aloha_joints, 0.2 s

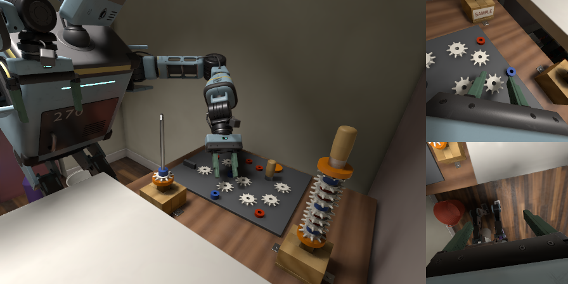R joints 147 45 -74 138 -54 98 -82, 291 -163 1007, 0 0 -100, 0 -100 0, 110. L joints 131 44 -114 102 -106 27 25, 625 131 821, 50 -50 -70, -71 -71 1, 46. Torso joints 312. Base. Camera 903 -399 1208, -48 76 -43, 83 56 7
[2.286, 0.766, -1.987, 1.785, -1.857, 0.478, 0.436, 0.42, 2.567, 0.782, -1.296, 2.413, -0.945, 1.705, -1.425, 1.00, 0.312, 0.000, 0.000, 0.000]

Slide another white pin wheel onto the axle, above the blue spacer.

[2.268, 0.765, -1.983, 1.783, -1.904, 0.475, 0.471, 0.42, 2.566, 0.782, -1.296, 2.413, -0.946, 1.705, -1.425, 1.00, 0.312, 0.000, 0.000, 0.000]
